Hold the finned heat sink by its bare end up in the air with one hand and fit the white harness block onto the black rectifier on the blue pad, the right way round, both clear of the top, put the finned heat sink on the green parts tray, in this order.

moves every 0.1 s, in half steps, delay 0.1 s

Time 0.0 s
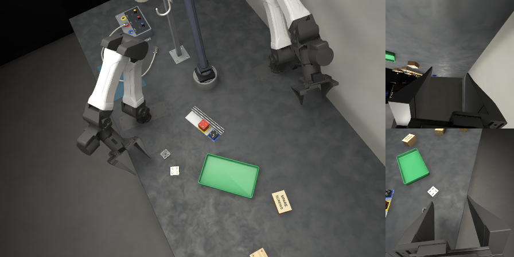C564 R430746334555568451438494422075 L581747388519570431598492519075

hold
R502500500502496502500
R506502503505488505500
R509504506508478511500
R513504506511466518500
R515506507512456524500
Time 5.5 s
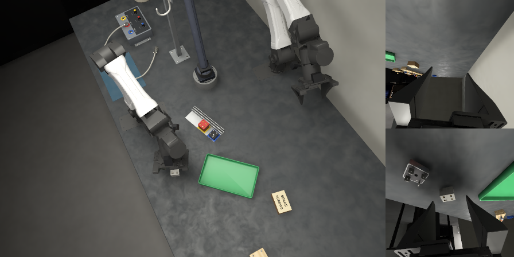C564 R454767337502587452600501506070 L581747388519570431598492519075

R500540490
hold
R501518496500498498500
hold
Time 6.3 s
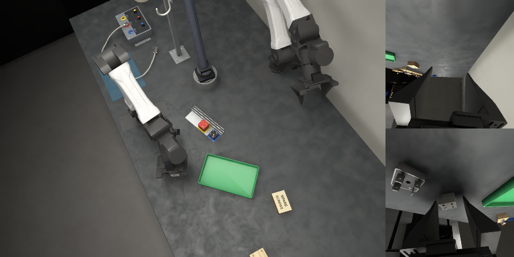C564 R454772335503587451600501507046 L581747388519570431598492519075

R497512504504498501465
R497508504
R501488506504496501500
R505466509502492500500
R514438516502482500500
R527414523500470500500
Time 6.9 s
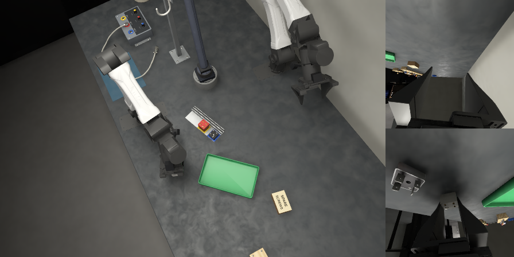C564 R454772336502588452600501507032 L581747388519570431598492519075

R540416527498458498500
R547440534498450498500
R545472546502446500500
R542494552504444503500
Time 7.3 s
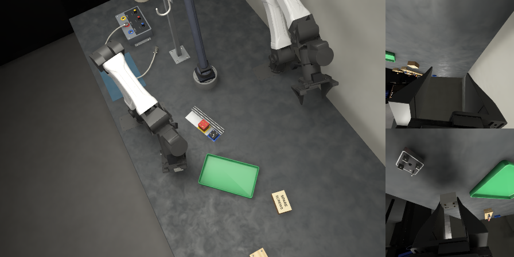C564 R459761337511586450598500521032 L581747388519570431598492519075

R543500548502444502500
R540504543498446500500
R533508536498454500500
R526508527498464498500
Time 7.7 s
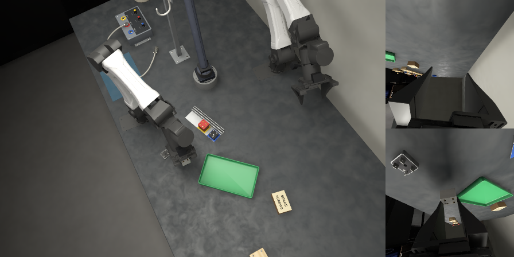C564 R465760344521587455590501544031 L581747388519570431598492519075

hold
R515498507497484495500
hold
hold
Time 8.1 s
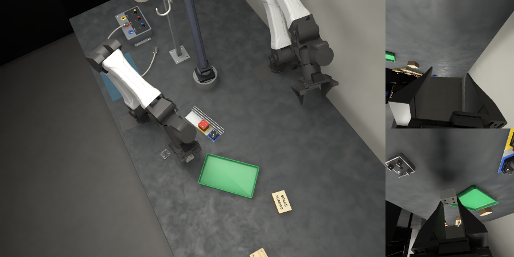C564 R467761347526587459584501555031 L581747388519570431598492519075

hold
hold
R508512499
R511526496
R511540492496496497500
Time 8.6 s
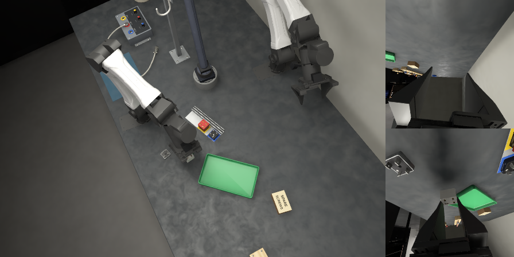C564 R468762347527587458583501556031 L581747388519570431598492519075

R508552491498498500500
R501560494500500502500
R494560497501500504500
R492548499501502504500
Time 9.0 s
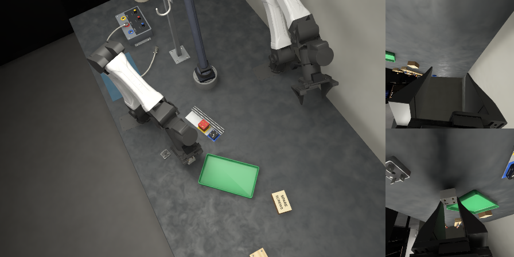C564 R468767346527587459583501556031 L581747388519570431598492519075

R492536497
R489536502
R485536506505500507534
R485536508505500507500
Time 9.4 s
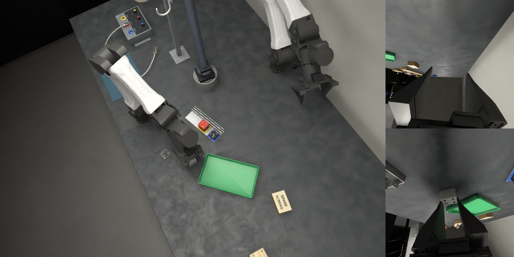C564 R469770345528586457583501556031 L581747388519570431598492519075

hold
hold
R492512501
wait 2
R493500505 L487488482502508500500
R494484511 L470476463502516500500
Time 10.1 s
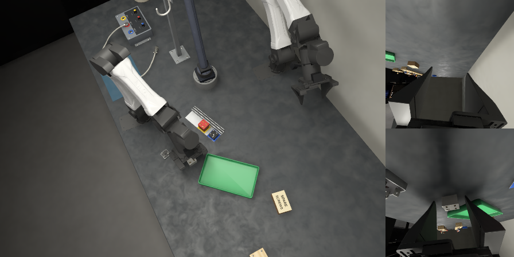C564 R467773346526587459583501556065 L581747388518570431598492518075

R494464521500498502500 L450458433504528501500
R494444534500498502495 L434440410502536500500
R502432547500496502500 L421434400504540501500
R509432558498496500494 L411440400506542501495
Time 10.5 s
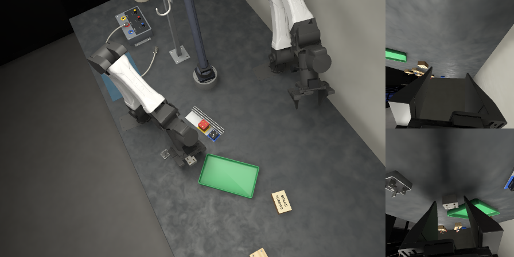C564 R467769349526588460582502557060 L574742379508572431600493504075

R506446572500496502500 L400456408508544501500
R498462585502496502500 L392470417510544500500
R493470590501498504500 L383482424512544500500
R494474588501500504500 L374490429514546500500
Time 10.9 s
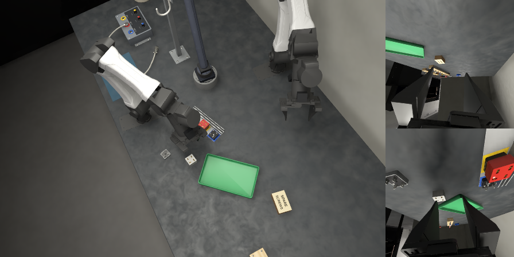C564 R470761361531587461577501563055 L557735362491574433598493480070

R494478586501500504500 L365496433512544500500
R493482582501502504500 L359502442512544498500
R493480580499502504500 L356510452512542498500
R495478578498502502500 L355516460515542496500
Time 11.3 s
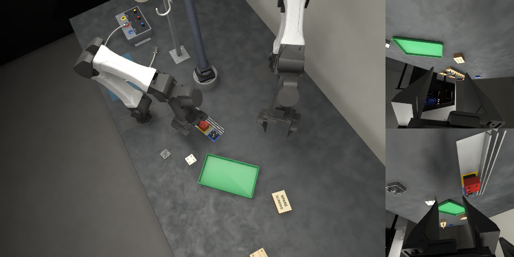C564 R471759374532587464574501568055 L537734351478577440591495460070

R499478577496502499500 L356526464515540496500
R506480574496504497500 L355536470515540496500
R508484574496504497500 L353548482515538496500
R508488574496506497500 L351558494515538494500
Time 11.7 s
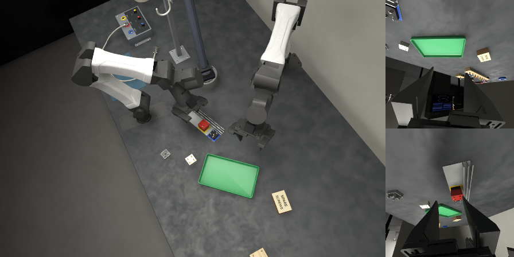C564 R471757386534587465570502572055 L518737345469579447583496445070

R508492572496506497500 L349562506515538494500
R508494564496506497500 L350562512513538494500
R508494550 L355562519513536494500
R511492534496508497500 L362562526513536494500
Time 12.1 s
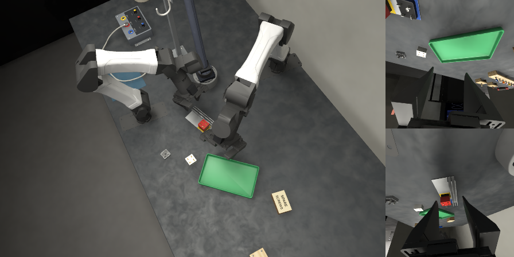C564 R472757398535587466567502574055 L495745345462583458572497430070

R509492520 L373562530513534494500
R509492508 L387562532511530494500
R506492501 L412552528511526494500
L437542524509520493500
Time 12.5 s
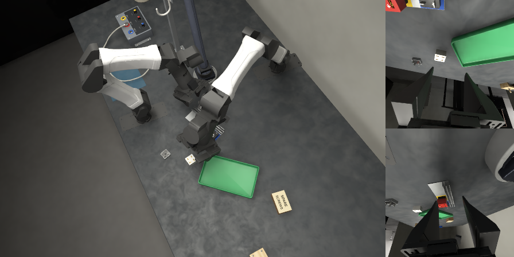C564 R473757401535587465568502573055 L476753347458585467560499420070

L463528516
hold
hold
hold
